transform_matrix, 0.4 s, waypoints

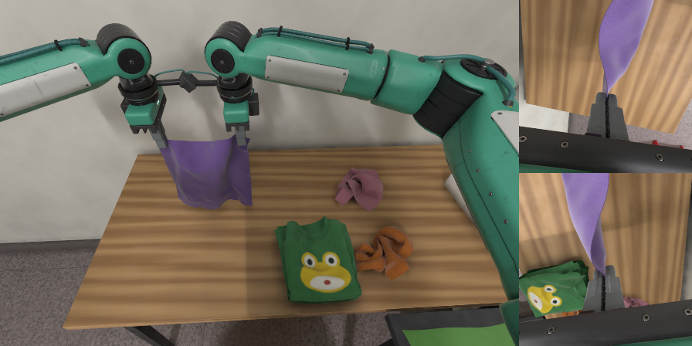R 604 14 1068, 9 -4 -99, 100 0 9, 2. L 606 201 1067, 9 0 -100, -100 0 -9, 2. Base. Head -3 46. Camera 136 -3 1433, 69 -4 -72, -5 -100 0
right matrix: 0.004 0.996 0.090 0.604 0.999 -0.001 -0.043 0.014 -0.043 0.090 -0.995 1.068; gripper: 0.002
left matrix: 0.002 -0.996 0.089 0.606 -1.000 -0.003 -0.004 0.201 0.005 -0.089 -0.996 1.067; gripper: 0.002
base: 0.000 0.000 0.000
head: -0.053 0.798

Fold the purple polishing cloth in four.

right matrix: 0.018 0.994 0.111 0.652 0.993 -0.005 -0.120 0.019 -0.119 0.112 -0.987 1.056; gripper: 0.001
left matrix: 0.002 -0.993 0.114 0.655 -1.000 -0.002 -0.003 0.216 0.004 -0.114 -0.993 1.055; gripper: 0.000
